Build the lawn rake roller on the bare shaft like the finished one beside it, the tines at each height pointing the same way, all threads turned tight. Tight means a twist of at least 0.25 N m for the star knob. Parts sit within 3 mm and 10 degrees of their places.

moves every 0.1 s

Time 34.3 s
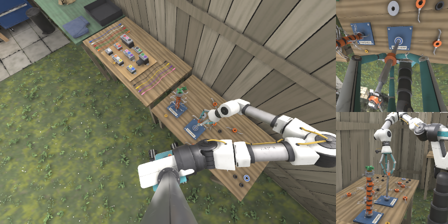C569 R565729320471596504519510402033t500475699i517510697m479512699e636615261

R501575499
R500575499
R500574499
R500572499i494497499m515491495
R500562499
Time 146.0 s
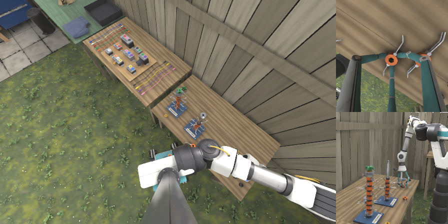C569 R614785249479598500570515431036t500475699i521512699m479512699e632629219

R499498501t500511497i487493496m514492496
R500489504
R501476508t500509498m512493496
R503460517499498500500
R505448527499497500500
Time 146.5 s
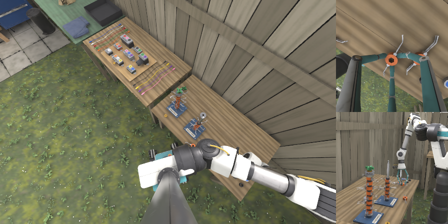C569 R615780251479598500571515431034t500476699i520511699m481512699e630624220

R506441536500495500500m511492496
R505438540500494500500
R502437542500493500500e484465503
R500437543500493500500e485468504
R497437544500492500500
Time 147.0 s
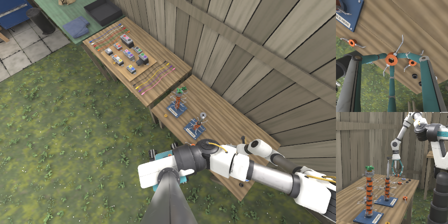C569 R617754268480598497577514437034t500476699i520512699m480512699e624608222

R493437543500492500500
R488438543500491500500
R485439541500491500500
R482445537500492501500e490488499
R482452531500493501500e499510483
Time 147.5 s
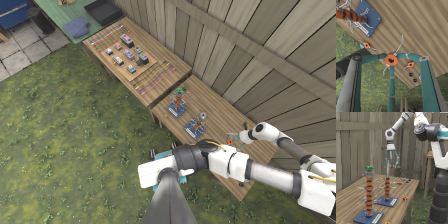C569 R613730283480598495583514447034t500476699i520512699m480512699e618596224

R482458527501494501500e505523478
R479457527501493500500e506519485
R473452530500493500500e506511498
R464449533500492500500e512515504
R457449534500491500500e521527508
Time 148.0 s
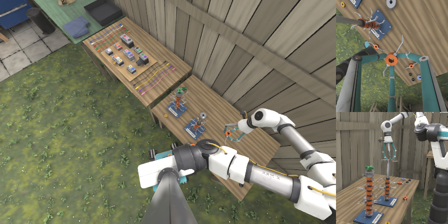C569 R605714294481598493588514454034t500476699i520512699m480512699e619601219

R452451532500491500500e531540515
R449455531500491500500e536543528
R444461531500492500500e533532543
R440467532500492500500
R437478533500493501500
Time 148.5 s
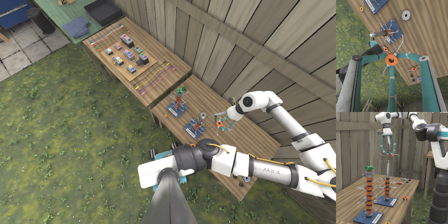C569 R582696308482598491593514466034t500476699i520511699m480512699e630613231

R435489534500493501500
R443500533500495501500
R454508530
R470509522
R483507512
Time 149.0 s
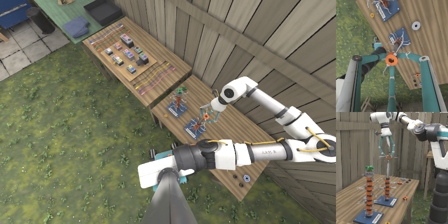C569 R564697319482598489595514471034t500476699i520511699m480512699e637618260

hold
hold
hold
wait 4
R499498497500499500500
hold
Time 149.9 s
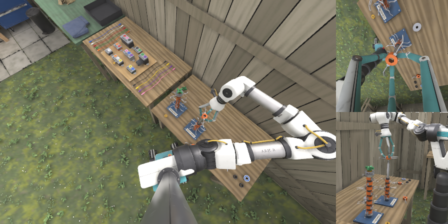C569 R563698320482598490595515471034t500476699i520511699m480512699e637619263

hold
hold
hold
R499506499500501500500
R500513499500502500500
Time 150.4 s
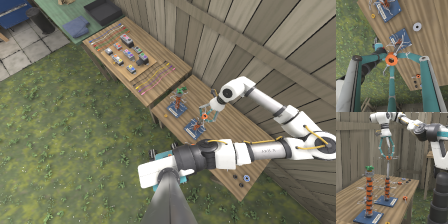C569 R563699319482598490595515471034t500476699i520511699m480512699e637619263

R500522499
R499527499
R499530499
R499533499
R499539499
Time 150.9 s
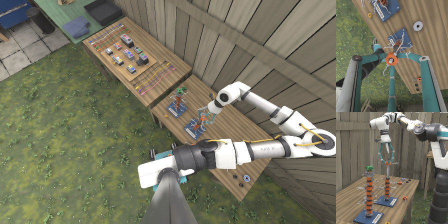C569 R563710319482598490594515470034t500476699i520512699m481512699e638621264

R498546498
R498552498
R498555498
R498549498
R498539498t500506498i491494497m508493497
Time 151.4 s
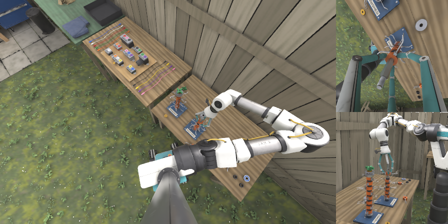C569 R563730319482598490594515470034t500476699i520512699m481512699e638627271

R498524498t500502499i497498499m503498499
R498512498t500499500i501500500m499500500
Rt500499500i501501500m499501500
Rt500498500i501501500m498501500
Rt500498500i501501500m498501500
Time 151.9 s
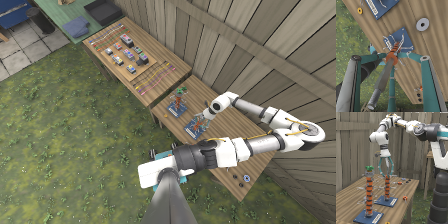C569 R563735319482598490594515470039t500474699i522513699m479513699e639629274

Rt500494500i505503500m494503500
Ri506503500m494503500
Rt500496501i504502501
R499497499
R499488499501500499500
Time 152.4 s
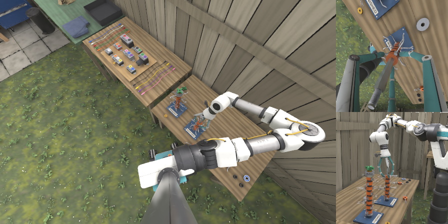C569 R563735319482598490594515470051t500468700i528516700m473516699e639629274

R498474499502500497500
R497457498503500495500t500505499i494496498m505496499
R497442498504500493500t500501500i499500500m501499501
R497433498504500492500m500500501
R497429498504500492500
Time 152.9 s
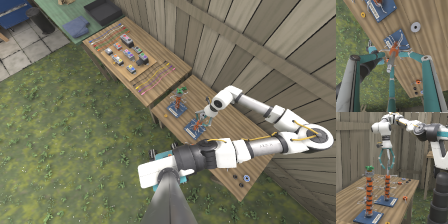C569 R563716319489599495595509471048t500469699i526515700m474515700e638624270

R496428497504500492500
R496429497504500492500
R497438497503500493500
R497450498503500494500e498495503
R498468498
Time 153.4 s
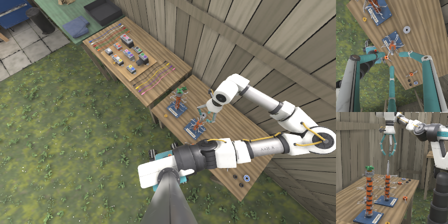C569 R563692319499600500596501471049t500469700i526516700m474515700e637620269

R498482499
R498492499500500499500
R498497499
hold
hold
hold
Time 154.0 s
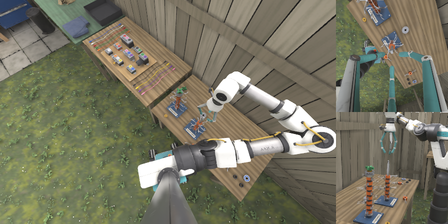C569 R563689319500600500596500471049t500469700i526516700m474515700e637620270

hold
hold
R497499500
hold
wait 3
Re503510501
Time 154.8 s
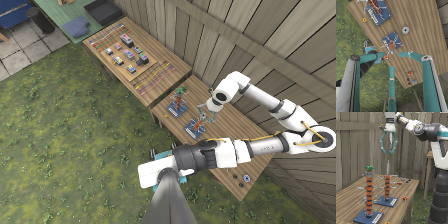C569 R563689319500600500596500471049t500469700i526516700m474515700e637620271

Re506523508
Re508535514
Re507540517
R498498500e505539518
Re502533516
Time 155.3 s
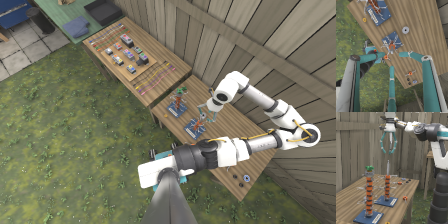C569 R563689319500600500596500471049t500469700i526516700m474515700e639633277

Re501527513
hold
hold
hold
hold
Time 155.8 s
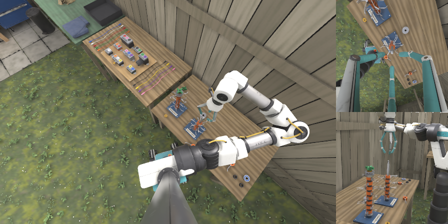C569 R563689319500600500596500471049t500469700i526516700m474515700e639641282

hold
hold
B500501496
B500502488
B500503479
B500504470
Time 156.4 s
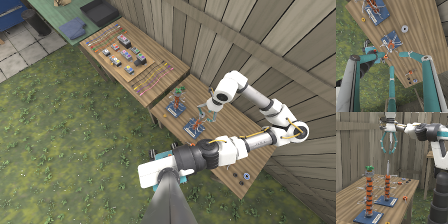C569 R563689319500600500596500471049t500469700i526516700m474515700e639641282

B499506461
B499508453
B499509446
B500509439
B500510433
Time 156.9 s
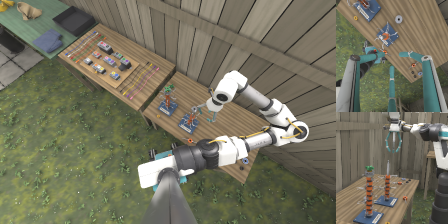C569 R563689319500600500596500471049t500469700i526516700m474515700e639641282

B500511427
B499512423
B499513421
B499513419
B500513418
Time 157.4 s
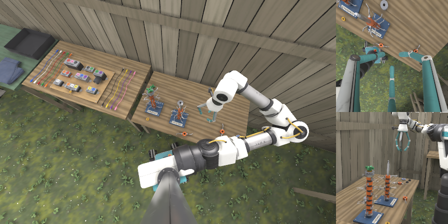C569 R563689319500600500596500471049t500469700i526516700m474515700e638641282

B500513418
B500512419
B500512421
B500512424
B499511428
